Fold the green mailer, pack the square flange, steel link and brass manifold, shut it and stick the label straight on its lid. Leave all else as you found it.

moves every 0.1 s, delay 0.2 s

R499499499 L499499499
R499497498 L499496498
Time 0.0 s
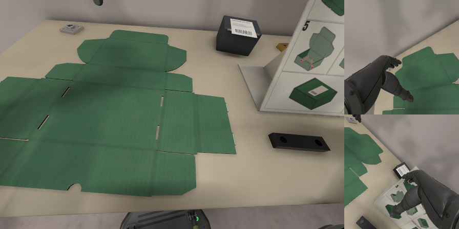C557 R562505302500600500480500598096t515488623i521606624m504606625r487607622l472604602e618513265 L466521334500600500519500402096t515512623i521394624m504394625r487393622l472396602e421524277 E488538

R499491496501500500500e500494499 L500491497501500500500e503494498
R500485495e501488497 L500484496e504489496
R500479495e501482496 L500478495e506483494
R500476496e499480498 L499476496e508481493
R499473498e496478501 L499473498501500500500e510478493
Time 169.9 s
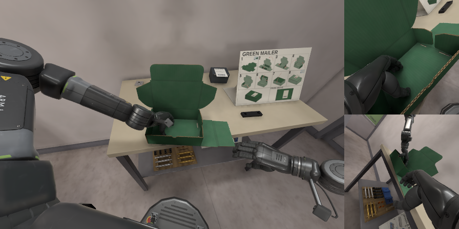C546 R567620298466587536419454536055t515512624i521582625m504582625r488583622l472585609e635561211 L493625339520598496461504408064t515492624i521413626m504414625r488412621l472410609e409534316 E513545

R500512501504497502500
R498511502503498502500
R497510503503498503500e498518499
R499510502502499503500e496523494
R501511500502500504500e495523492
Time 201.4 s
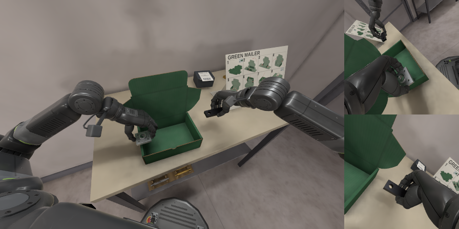C547 R546598345489599510470487594025t515526624i521566625m504567625r488566622l473564609e620571268 L473601314501600495404499472051t515487624i521421625m504422626r487425621l472426609e382585288 E513545

R479498492501499501500e494500508 L512540504t500481497r501501500
R479498492502499501500e492500509 L504540502
R480498493e492501509 L500529500501500500500
R480498493502500500500 L500517499
R481498493 L500511499
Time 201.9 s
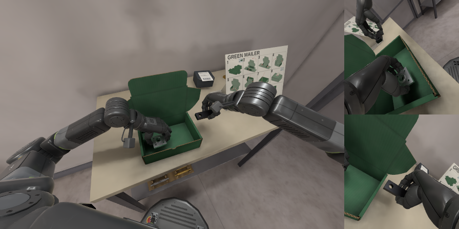C547 R536598342488598513469484594025t514526624i520566625m504567625r488566622l473564609e616572273 L484618318501600500405501468051t515487624i521421625m504422626r488425621l472426609e390596290 E513545

R483498494501499500500 L500509498
R490498496
hold
L500500499
Rt501515496i501491497r500498499
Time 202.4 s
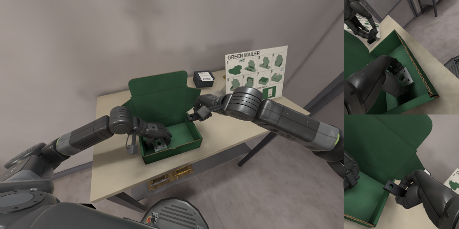C547 R527598339488598515468482593025t514526624i521566625m504567625r488566622l473564609e611574277 L484625318501600501405501468051t515487624i521421625m504422626r488425621l472426609e390598288 E513545

R500498499
Rm499498500
hold
R500499500
hold
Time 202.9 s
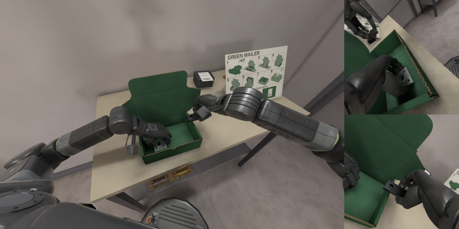C547 R527598339488598515468482593025t515526624i522566625m504567625r488566621l473564609e611574278 L484625318501600501405501468051t515487624i521421625m504422626r488425621l472426609e390598288 E513545

hold
hold
R497498498 L500501499t500488499i500506500m500506499r500500501
R494498497 Lt500497500i500501500m500501500r500500501
R491498497 Lt500501500i500499500m500499500r500499500l500499500
R492498498 Lt500501500i500499500m500499500r500499500l500498500
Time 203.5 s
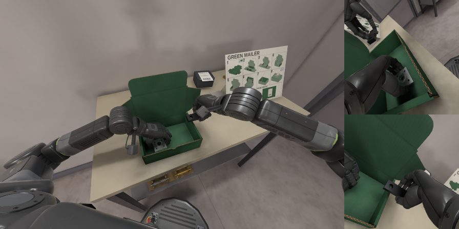C547 R526599339488598515468482593025t515526624i522566625m503567625r488567621l473564609e611574278 L484625318501600501405501468051t515487624i521421625m504421626r488424621l472426609e390598288 E513545

R492498498 L500500499t500502500i500498500m500498500r500498500l500497500
R492498498 L500499499t500503500i500498500m500497500r500498500l500497500
R491499498 L500495499t500507500i500494500m500492500r500492500l500491500
R492499498 L500490499t500508500i500494500m500490500r500488500l501489500
R493499497 L501486499t500504500m500494500r500491500
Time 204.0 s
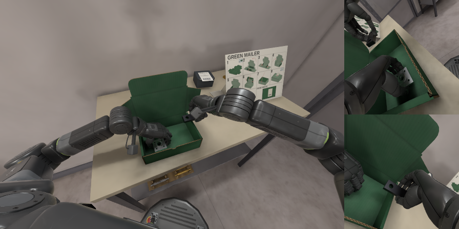C547 R522599338488598515468482593025t515526624i522566625m503567625r488567621l473564609e608574280 L484625318501600501405501468057t515490624i521418625m504419626r488421621l472423609e390598288 E513545

R493498497 L501484499m500499500r500497500
R492498497 L501472499t500499500l500499500
R492498497 L500459499t500499500l500499500
R492498497t501515496i499491498m501497499 L497453498l499498500
R491499497 L492455496
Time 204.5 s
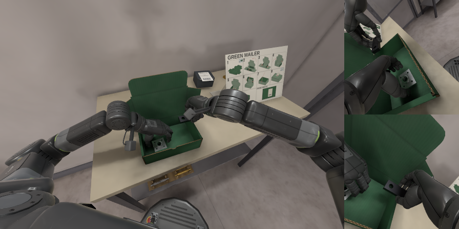C547 R518599338488598515468482593025t515526624i522566625m503567625r488567621l473564609e605575283 L484617318501600501405501468070t515496624i521412625m504411626r488411622l473411609e391596291 E513545

R481499496 L479466492499500500500l500499500
R471501494e477501516 L468478488498501500500
R468508493e475505515 L474489490
R473517494501501500500e479510510
R485527497e488516502
